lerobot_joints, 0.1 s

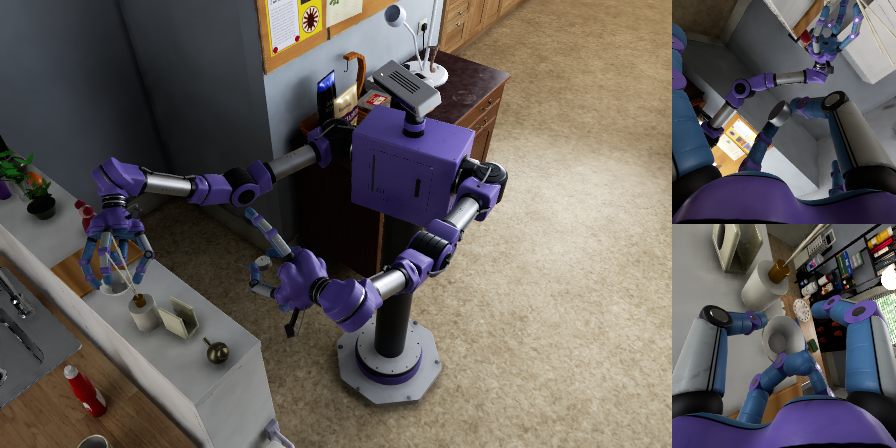R joints 77 29 49 90 -109 81, 853 -444 76, 68 50 -53, 60 -80 1, 72, tips 0 -45 179, 64 0 180, 1 47 180, 26 0 113. L joints 88 -8 33 -146 128 -17, 702 -97 176, -23 -94 -26, 97 -24 1, 32, tips 0 26 178, 140 0 161, -1 -26 179, -140 0 161. Camera 1283 409 1055, -62 -34 -71, -47 88 -1
{"right_j1.pos": 77.3, "right_j2.pos": 29.0, "right_j3.pos": 48.6, "right_j4.pos": 89.8, "right_j5.pos": -108.6, "right_j6.pos": 80.7, "right_grip.pos": 37, "right_thumb_x.pos": 0.0, "right_thumb_y.pos": -44.6, "right_thumb_z.pos": 178.6, "right_index_x.pos": 63.7, "right_index_y.pos": 0.0, "right_index_z.pos": 180.1, "right_middle_x.pos": 0.7, "right_middle_y.pos": 46.5, "right_middle_z.pos": 180.2, "right_ring_x.pos": 25.7, "right_ring_y.pos": 0.0, "right_ring_z.pos": 113.2, "left_j1.pos": 88.4, "left_j2.pos": -8.3, "left_j3.pos": 32.7, "left_j4.pos": -146.2, "left_j5.pos": 128.5, "left_j6.pos": -17.0, "left_grip.pos": 16, "left_thumb_x.pos": 0.0, "left_thumb_y.pos": 25.8, "left_thumb_z.pos": 178.2, "left_index_x.pos": 139.8, "left_index_y.pos": 0.0, "left_index_z.pos": 160.6, "left_middle_x.pos": -1.0, "left_middle_y.pos": -25.7, "left_middle_z.pos": 179.4, "left_ring_x.pos": -139.8, "left_ring_y.pos": 0.0, "left_ring_z.pos": 160.6}

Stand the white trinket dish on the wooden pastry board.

{"right_j1.pos": 73.0, "right_j2.pos": 31.2, "right_j3.pos": 58.7, "right_j4.pos": 100.3, "right_j5.pos": -116.7, "right_j6.pos": 88.7, "right_grip.pos": 29, "right_thumb_x.pos": 0.0, "right_thumb_y.pos": -34.0, "right_thumb_z.pos": 175.1, "right_index_x.pos": 64.0, "right_index_y.pos": 0.0, "right_index_z.pos": 180.1, "right_middle_x.pos": 0.9, "right_middle_y.pos": 33.6, "right_middle_z.pos": 176.2, "right_ring_x.pos": 25.7, "right_ring_y.pos": 0.0, "right_ring_z.pos": 113.1, "left_j1.pos": 88.4, "left_j2.pos": -8.3, "left_j3.pos": 32.8, "left_j4.pos": -146.3, "left_j5.pos": 128.5, "left_j6.pos": -17.0, "left_grip.pos": 9, "left_thumb_x.pos": 0.0, "left_thumb_y.pos": 19.0, "left_thumb_z.pos": 175.7, "left_index_x.pos": 140.1, "left_index_y.pos": 0.0, "left_index_z.pos": 160.4, "left_middle_x.pos": -1.0, "left_middle_y.pos": -15.2, "left_middle_z.pos": 174.9, "left_ring_x.pos": -140.1, "left_ring_y.pos": 0.0, "left_ring_z.pos": 160.4}
